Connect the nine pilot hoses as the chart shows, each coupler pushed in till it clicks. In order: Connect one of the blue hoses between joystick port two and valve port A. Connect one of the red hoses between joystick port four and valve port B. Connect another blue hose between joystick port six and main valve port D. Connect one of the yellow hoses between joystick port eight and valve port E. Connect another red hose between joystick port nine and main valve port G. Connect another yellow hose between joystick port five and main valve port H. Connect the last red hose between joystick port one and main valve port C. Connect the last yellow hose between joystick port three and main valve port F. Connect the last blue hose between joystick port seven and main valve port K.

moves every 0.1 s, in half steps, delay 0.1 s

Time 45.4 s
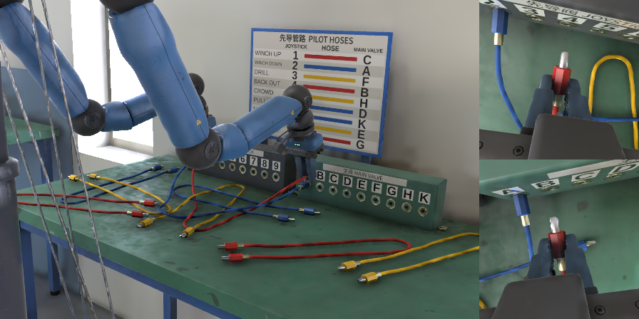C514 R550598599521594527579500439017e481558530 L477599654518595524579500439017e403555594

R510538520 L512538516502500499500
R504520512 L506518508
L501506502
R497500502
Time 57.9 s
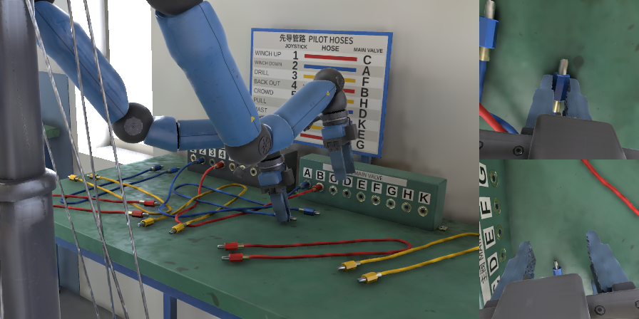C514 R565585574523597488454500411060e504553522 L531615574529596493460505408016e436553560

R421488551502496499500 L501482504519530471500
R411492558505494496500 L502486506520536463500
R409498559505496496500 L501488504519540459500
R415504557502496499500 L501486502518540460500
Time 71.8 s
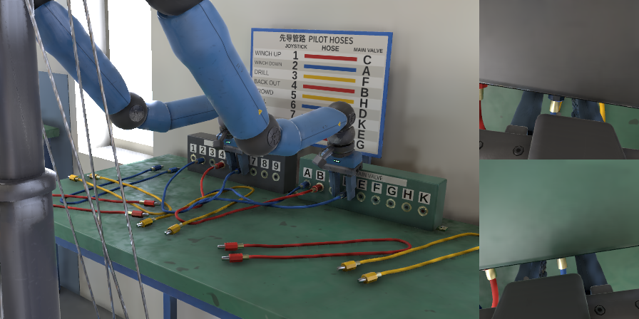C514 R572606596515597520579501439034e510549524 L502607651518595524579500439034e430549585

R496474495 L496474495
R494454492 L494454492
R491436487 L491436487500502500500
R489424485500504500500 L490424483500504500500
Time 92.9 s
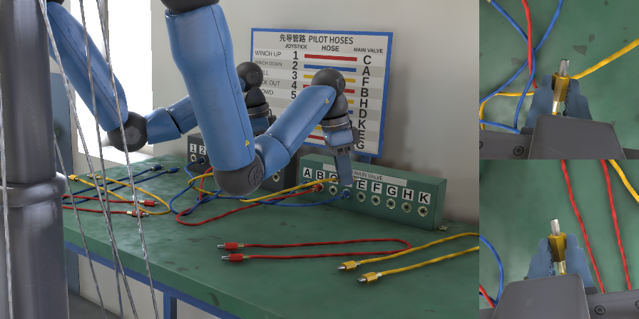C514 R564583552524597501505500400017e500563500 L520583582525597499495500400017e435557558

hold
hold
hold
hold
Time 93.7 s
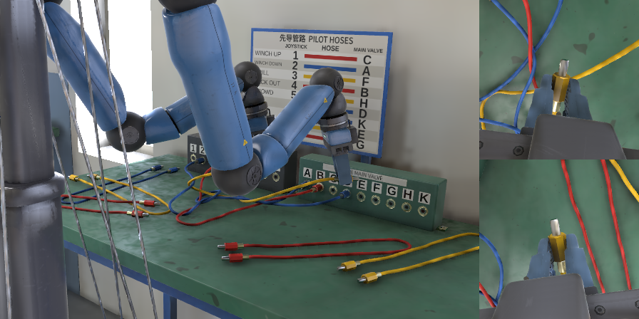C514 R563583552525597501505500400017e500563500 L519583582526597499495500400017e435557558

hold
R504500505500494500500 L497500510500492500500
R505500514500484500500 L493500525501482502500
R505500526501470502500 L485498546500468503500
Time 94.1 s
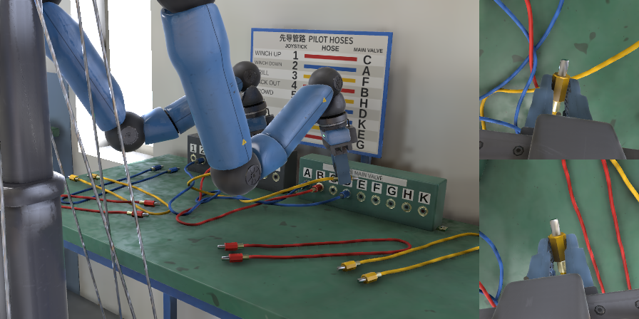C514 R563583552525597502506500400017e500563500 L519583583526597500498500400017e434557558

R509498538500458503500 L477498569498454504500
R511498549500446503500 L470500587499442506500
R513500555501440502500 L467500597499434506500
R513502555501438502500 L467500599499432506500
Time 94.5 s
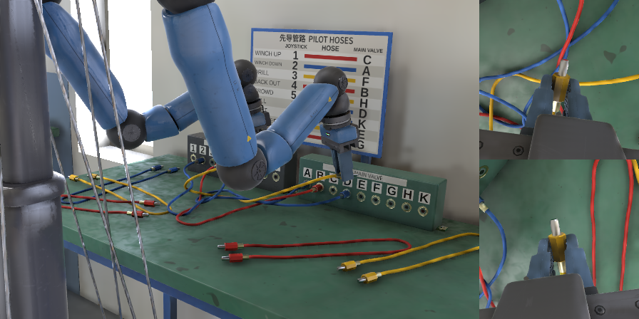C514 R566583562521597510542500409017e504560504 L513583600520598508537500407017e435556564

R514504552498440501500 L469502595498436504500
R516514548500450500500 L477514584498446504500
R516528545501462502500 L489528573500460503500
R520548540500478500500 L503546555501476502500
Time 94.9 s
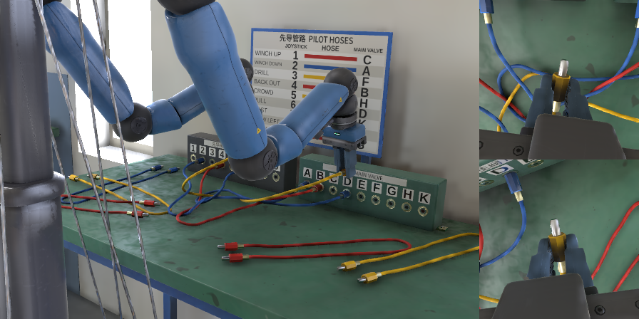C514 R569586573514597517575501434017e510556510 L508585620512598514574500433017e437552572

R521562535500490500500 L515562541500488500500
R521566532 L521566535
R521566529 L521564529
R517552523 L518552521
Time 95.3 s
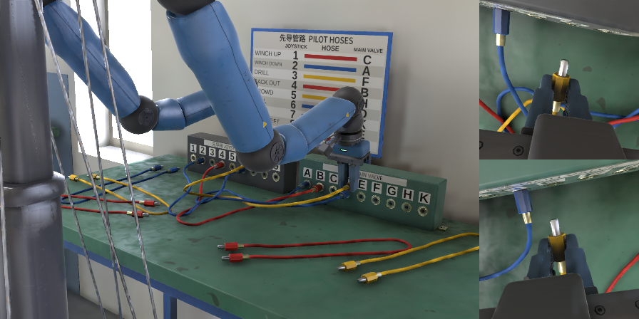C514 R574599581512598518580501440017e513553514 L511599630510598514580501440017e440548576

R511538514 L514538515
R506520508 L509518508
L504506502
R500500500
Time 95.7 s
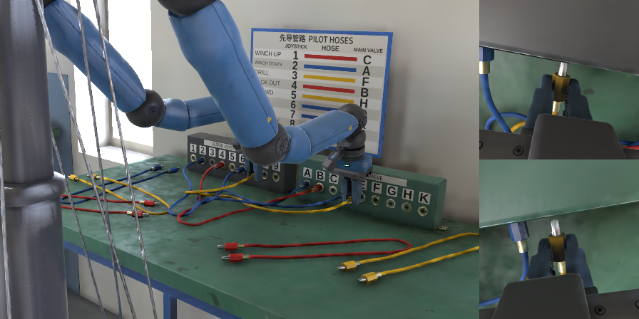C514 R576607585513597518580501439017e514552515 L513606633510598514580501439017e442546578

hold
hold
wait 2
R502498499 L500500500
R504498499 L501500502
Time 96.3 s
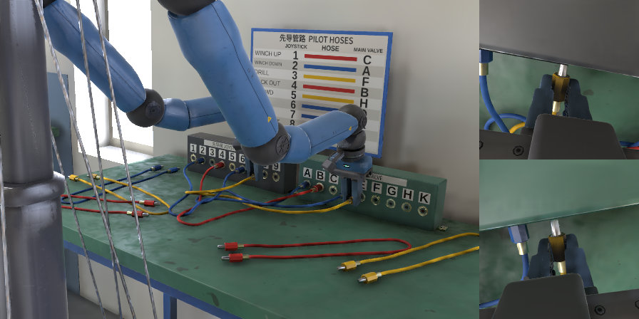C514 R576607585513597518579501439017e514552515 L513606633510598514579500439017e442546578

R506498501 L505502504
R508498504 L506502505
R509500506 L508502507
R509500508 L507500510
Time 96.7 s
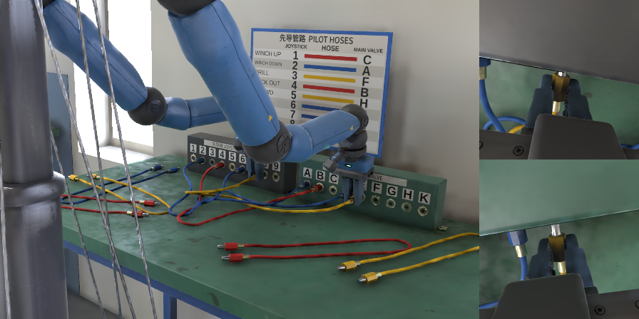C514 R578606585513597518579501439017e516551516 L515607634510598515579501439017e444544579

R508500511 L508498511
R510500513 L510500513
R512500516502500499500 L512502516
R517500520 L517500523503500498500
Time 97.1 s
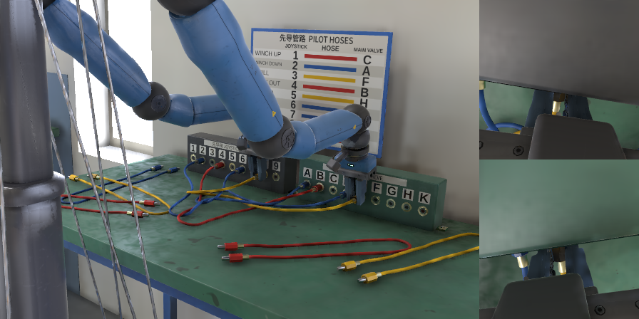C514 R579607587512598518579501439017e518548519 L516607636510599514579501439017e447540582

R524500529503500498500 L523502531
R528502534504500495500 L528502534
R528502534504500495500 L530502537
R530502537 L533502541
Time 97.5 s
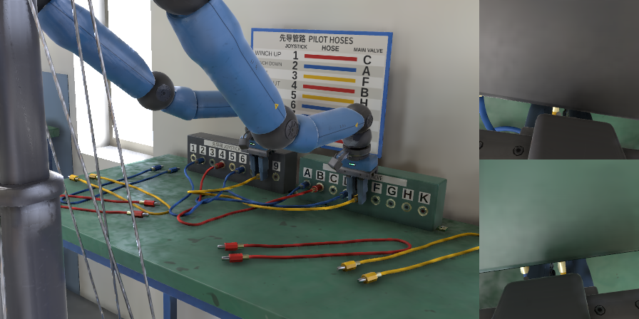C514 R580607589512598518579501439017e520545521 L517607637509599514579501439017e450536584

R531502539503498498500 L533502541
R527502533 L527502533503502498500
R521500525505500496500 L522502526
R516500518505500496500 L517500520
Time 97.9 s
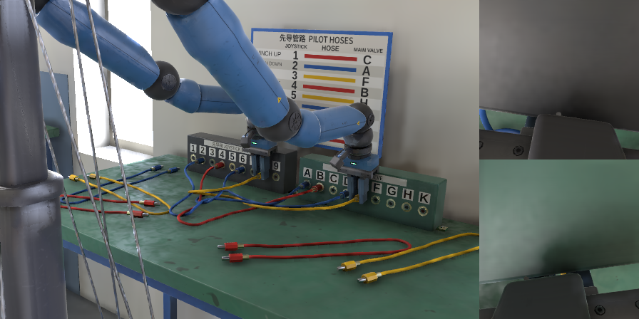C514 R581607590511598516580501439017e522542524 L518607638508599512579501439017e453530587

R509498508 L508500511
R501498502 L501500502
R498498497 L498498497
R496498495 L495498494
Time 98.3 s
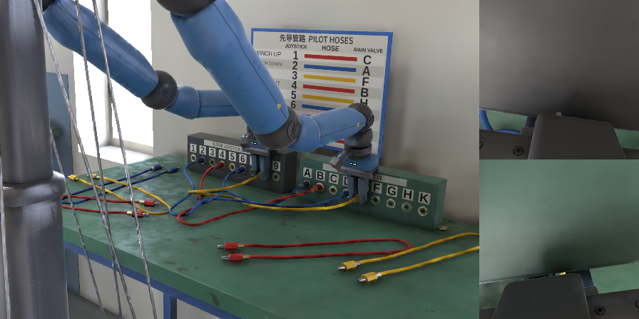C514 R581607590512598517579501439017e519546521 L518607638509599513579501439017e448538583

R496496495
R496496495 L494498495502500499500
L494498495
hold
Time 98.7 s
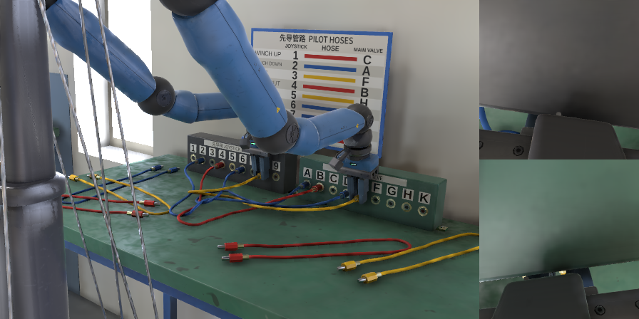C514 R581607590513598518579501439017e519547520 L518607638511598514579500439017e447539583

R495496494502500499517 L494498495501500502517
R496496495 L496498495
R498496497 L498498497
hold
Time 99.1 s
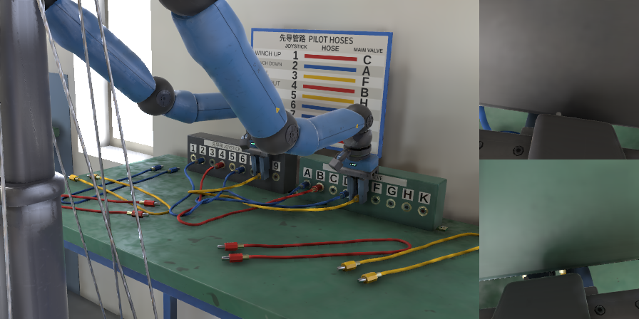C514 R581607590513597518579501439024e519547520 L518607638511598514579500439021e448539583

L499498498
hold
hold
hold
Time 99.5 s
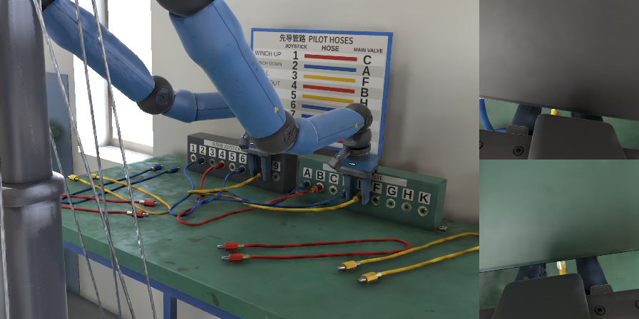C514 R581606589513597519579501439034e519547520 L518607638510598515579501439034e448539582

hold
hold
hold
hold
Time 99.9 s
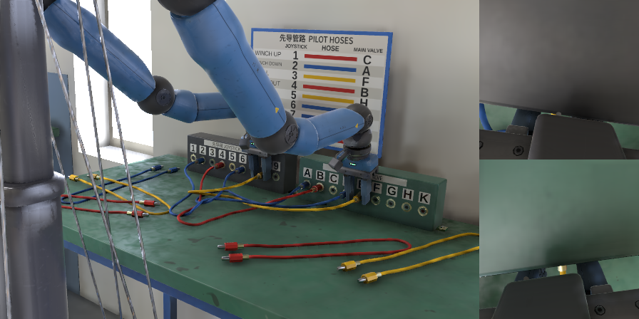C514 R581607589513597519579501439034e519547520 L518607638510598515579501439034e448539583

R499490498 L499490498
R498476497 L496476495
R494454492 L493454490
R490434487 L490434487500498500500
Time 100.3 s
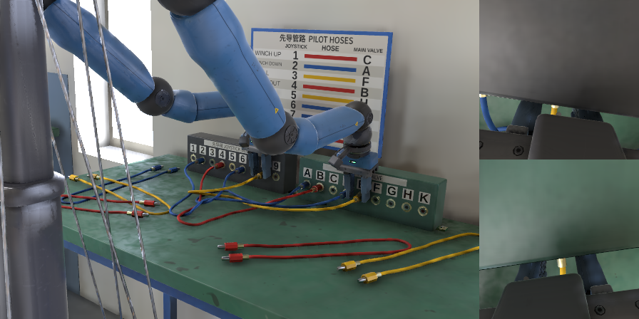C514 R581603589513597519579501439034e518548519 L517603637510598514579501439034e446541581

R486424488500494500500 L488422484500494500500
R480422493498488501500 L483422480500490500500
R468440504498474501500 L479438475500476500500
R456460515498460501526 L473460470498460501526
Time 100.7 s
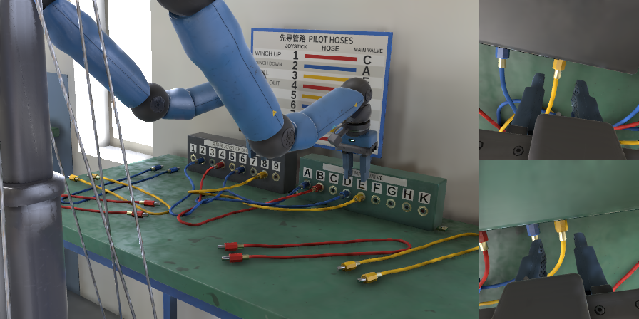C514 R577587587512597519584501445034e517549519 L514587633510598516583500444034e444544578

R443480524498446501500 L467480465498446501500
R435492533500436500500 L463494460500436500500
R431498534500430500500 L462500459500432500500
R431498534498430501500 L461500457500430500500
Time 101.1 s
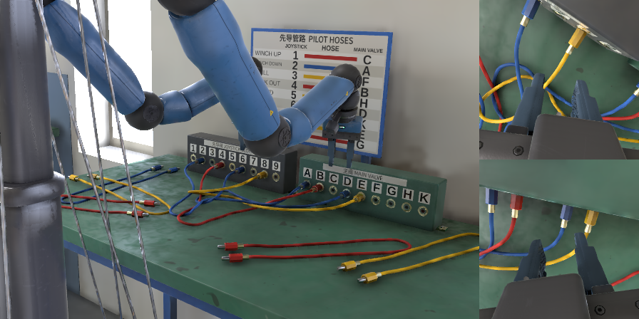C514 R564583593502598522599501485050e514549521 L507583625503598518599500484043e441549573

R432500533498430501500 L461500457500430497500
R432500533500430500500 L463500460502432493500
R433498534500430500500 L466500458505434486500
R432498533499430498500 L466500458507434480500
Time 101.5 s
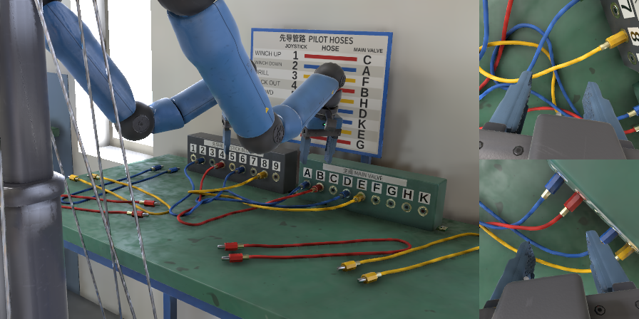C514 R549583600491598519592501539060e511547526 L499583616497598519593496536060e435555566

R431498531499432498500 L467500459507434475500
R433498530500432500500 L467498459503436473500
R434498532500430500500 L466500458498436474500
R435500530500430500500 L466502458495434474500
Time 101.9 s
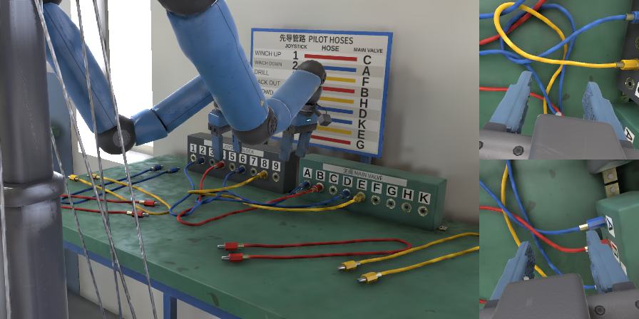C514 R534583607483598511559501581060e507543533 L491583607505597523562479575060e424562559

R435500530502430499500 L468502457491432474500
R435502530502432499500 L468504457488434477500
R440506530500436497500 L469508458485438479500
R447508526500442497500 L473510463484444482500
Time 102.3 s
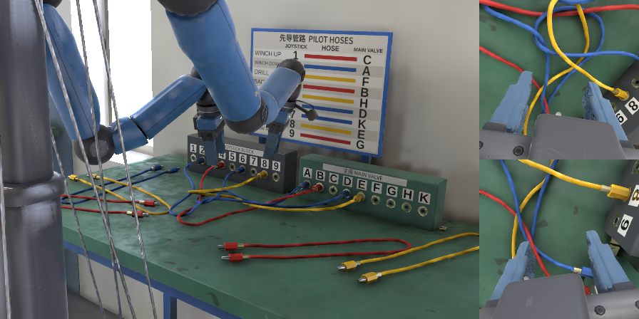C514 R519583614481598502510500599060e502538541 L484583597512597521513478597060e413566553

R460508520502456499500 L480510473486456488500
R474506512502472499500 L486508481490472493500
R489502506500486500500 L493504490495486496500
hold
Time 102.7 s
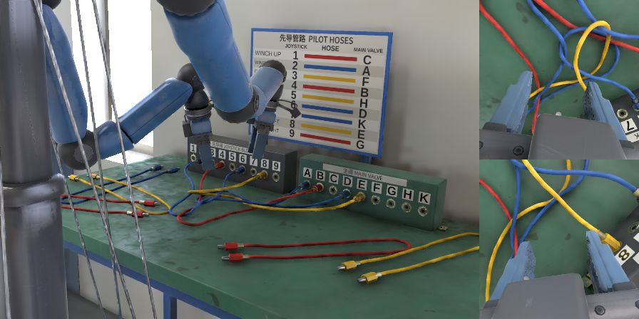C514 R511585618483598496480500598060e499535544 L480585591516597516483487598060e408567550

hold
hold
hold
hold
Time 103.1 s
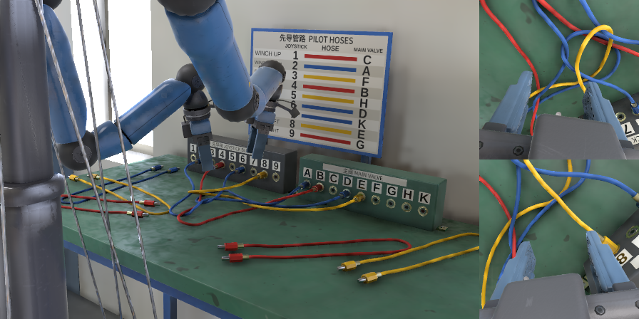C514 R511585618482598496480500598060e499535544 L480585591516597516482487598060e408567550

hold
L500498500
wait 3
B499498500
B497494500
B493488500
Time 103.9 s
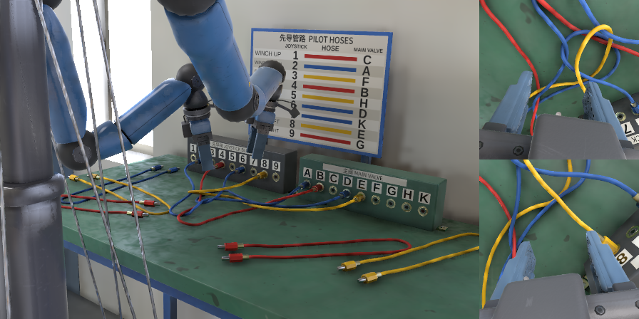C514 R512585618482598496480500598060e499535543 L480585591516598516483487598060e409567549

B489481501
B485475501
B482470501
R501498494 B480465501
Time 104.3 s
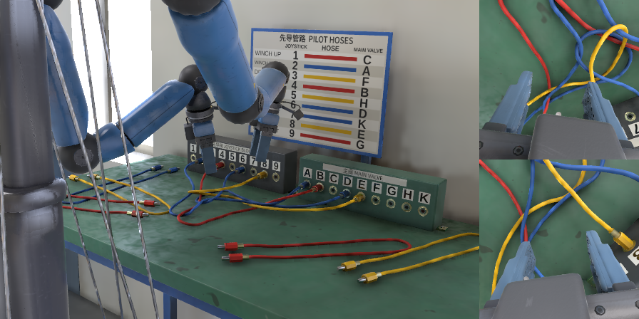C514 R514585611482598496480500598060e502535536 L483586584516598516482487598060e412567542

B478461501
B476459501
B474457501
B474455502
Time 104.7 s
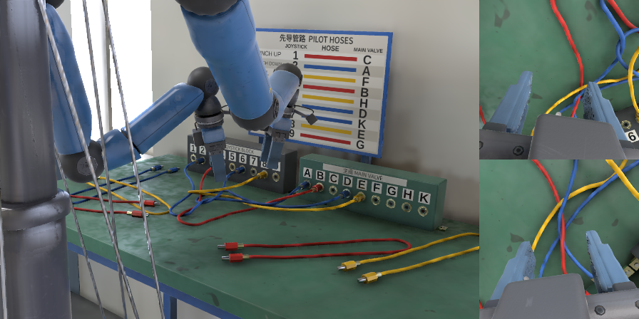C514 R523585590482598496479500598060e511535513 L491585563516598516482487598060e421567519

B474454502
B474455501
B474457501
B475458501
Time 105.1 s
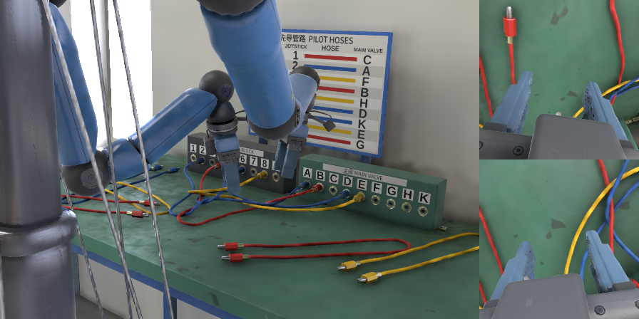C514 R531585568482598496479500598060e520535492 L500585541515597516482487597060e430567497

B477461501
B480466501
B483470501
R498500504500500500500 B486475501
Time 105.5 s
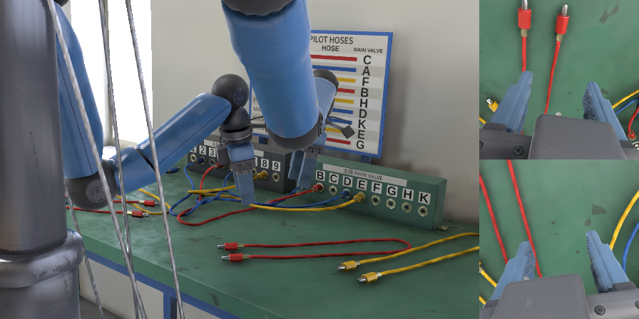C514 R538585550482598496479500598060e527535475 L507585523515597516481487597060e436567480

B489481501
B492487500
B496493500
hold
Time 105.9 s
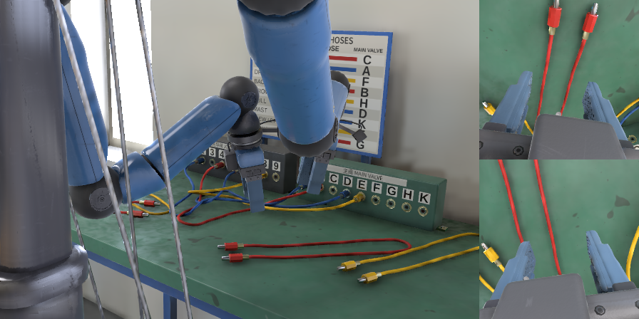C514 R541585542482598496479500598060e530535468 L510585515515597516481487597060e439567473

hold
R500502503
hold
hold
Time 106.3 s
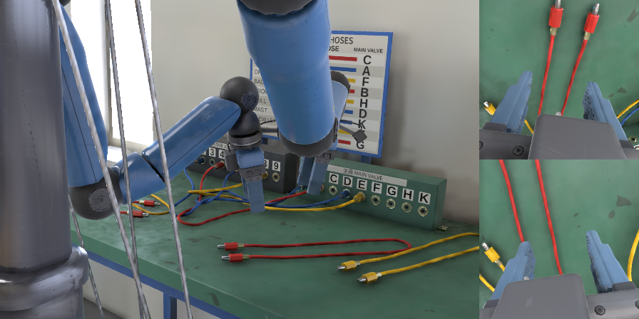C514 R541585543482598496478500598060e530535468 L510585516515598516481487597060e439567473

hold
L498506497500500503474
L493516500496500505500
L488530501494498509500
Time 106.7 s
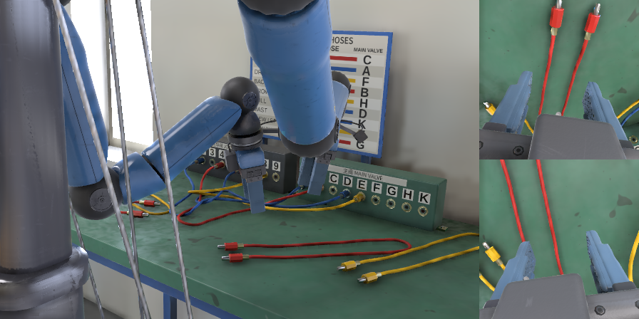C514 R541585542482598496478500598060e530535468 L510586515514598516481487597060e439567473

L484544499492498513500
L480554497490498517500
L478560496488500518500
L477560495490500520500
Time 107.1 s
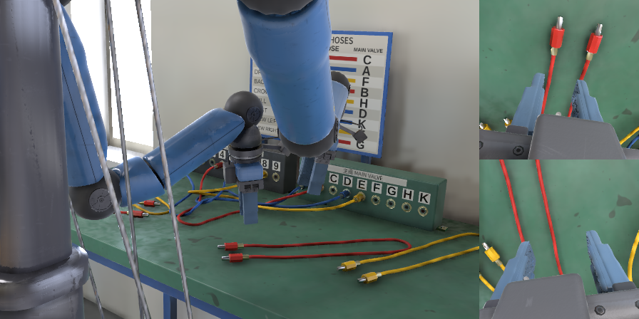C514 R541585543482598496478500598060e530535468 L506597515503600509481492598034e439567474

L479558495490498520500
L483554497490498520500
L488548497490500517500
L493540497492500513500
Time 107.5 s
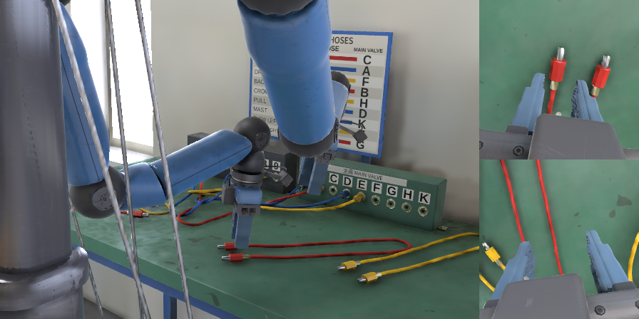C514 R541585543482598496478500598060e530535468 L502610514488599501481497598034e441566475

L497530500496500508500
L499522498
L499514498
L499506498
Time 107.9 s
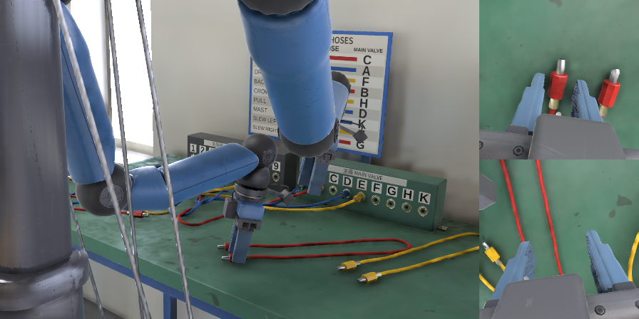C514 R541585543482598496478500598060e530535468 L501616514483598498482499598034e442566476

hold
L500500500
L500500500500500500466
hold
L500500500
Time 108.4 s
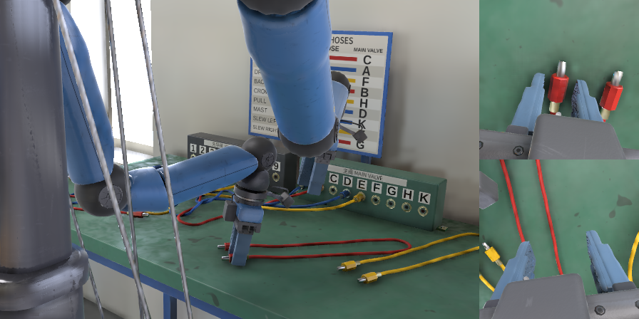C514 R541585543482598496478500598060e530535468 L501617514483598498482499598033e442566476

hold
hold
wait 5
L498500501
hold
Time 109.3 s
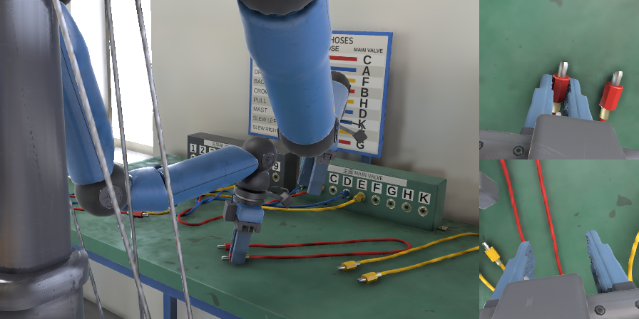C514 R541585543482598496478500598060e530535468 L501617514483598498482499598017e442566476

hold
hold
R489496495 L496494501499498498500
R476494487 L491488501497494495500
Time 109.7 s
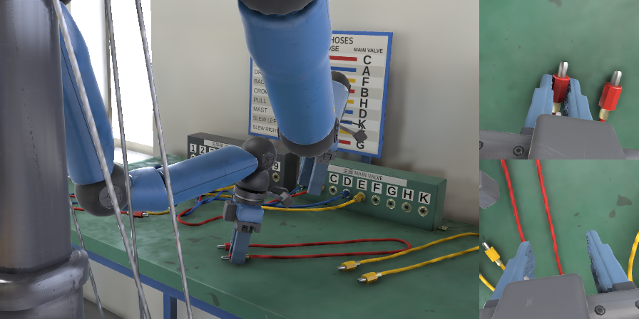C514 R540585542482598496479500598060e529536468 L501616514483599497481500598017e442566476

R454494477500502500500 L479480505491484487500
R432494467502502499500 L465474510486472478500
R416498462506504498500 L452472515485460469500
R410502461512506499500 L444474518486454463500
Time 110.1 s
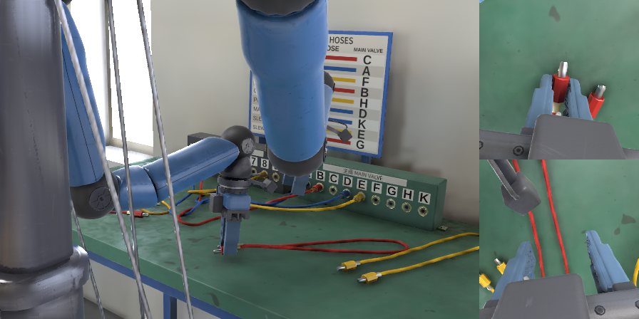C514 R527584536483599499481498598060e522545460 L494611516501599487462513592017e433568473

R420506464510504500500 L450478516490458465500
R440510471 L463482514493466473500
R466510483 L478490511496478483500
R485506493 L490496507499488491500
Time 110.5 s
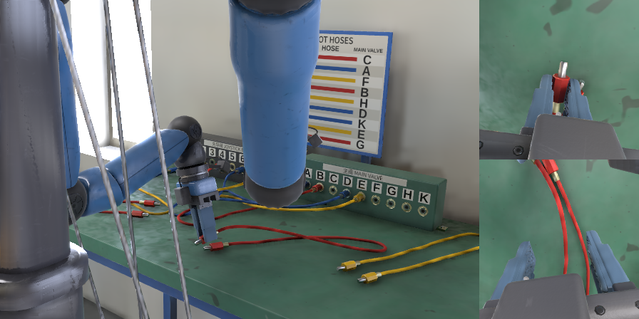C514 R513586529483599504482493598060e515553452 L485607519526595484444528578017e424569466

R496504498
R500500500500502500500
hold
R499498498500500500500
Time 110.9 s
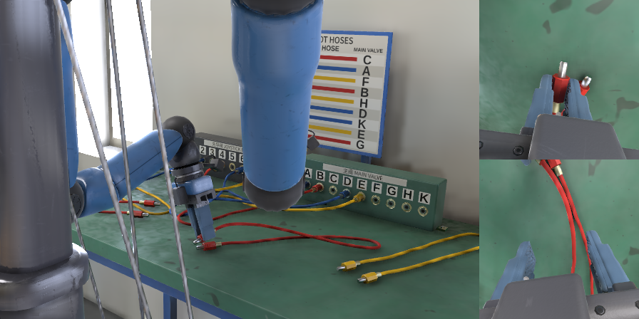C514 R513586529483599504483493598060e515553451 L485607520528595484443529577017e424569465

hold
R500500500
hold
R500500503
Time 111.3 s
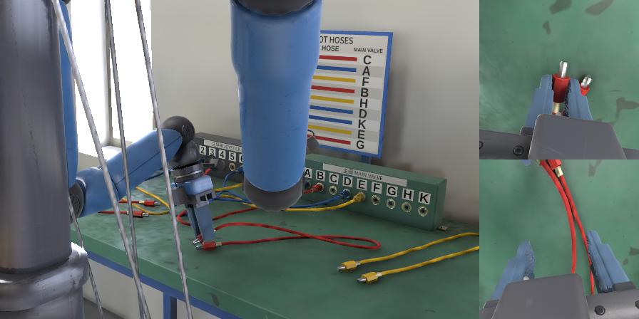C514 R512586529483598504483493598060e515553451 L484607520528595484443529577017e424569465

hold
hold
hold
L490498503
L475496510
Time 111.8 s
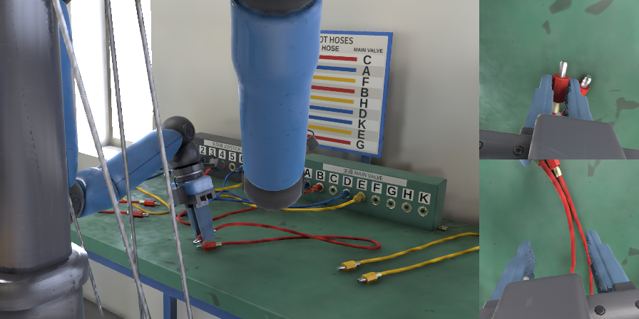C514 R512586529483598504483493598060e515553451 L484607520528595484443529577017e424569465

L452492519
L434488525
L429488528
L433488526
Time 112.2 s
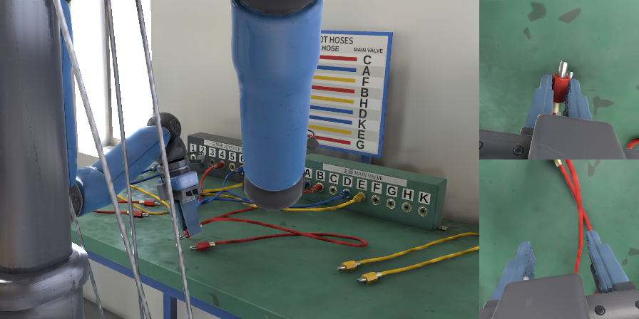C514 R512586529483598504483493598060e515553451 L473605525528595484443529577017e423569463

L452492519
L474496511
L488498504
hold
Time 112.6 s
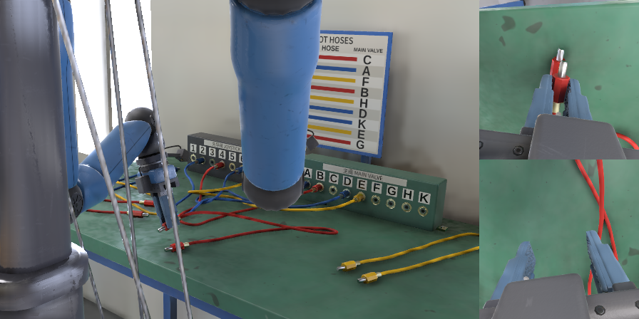C514 R512586529483598504483493598060e515553451 L464604528528595484443529577017e424569464

hold
hold
R493504500499498498500
R484510499499496498500
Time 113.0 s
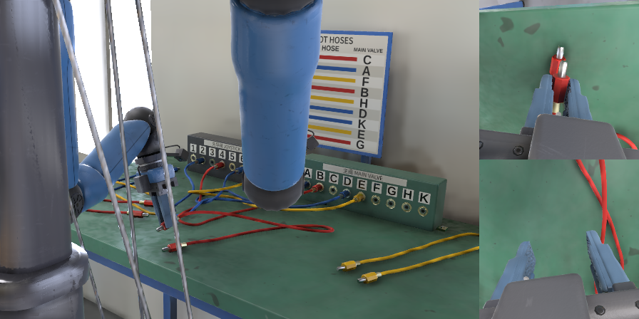C514 R512586529483599504483493598060e515553452 L464604528528595484443529577017e424569464

R470518499499492496500
R457526499500488493500
R447532498499484491500
R440538499497482490500
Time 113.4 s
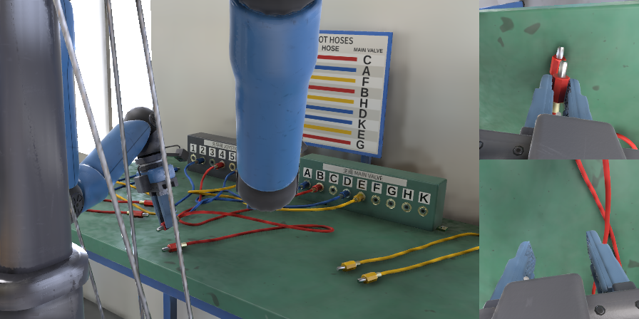C514 R505591529487599502475495597060e510553451 L464604528528595484443529577017e424569464

R440538501499482488500
R442536502500484490500
R451530501500486493500
R464524498501488494500
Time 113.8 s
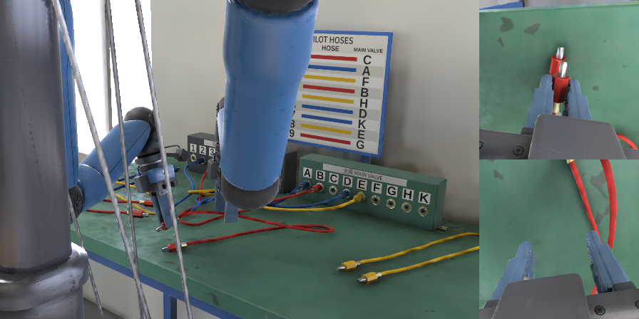C514 R492600530495600499462499593060e503553452 L464604528528595484443529577017e424569464

R479514498
R489506498499498498500
hold
hold
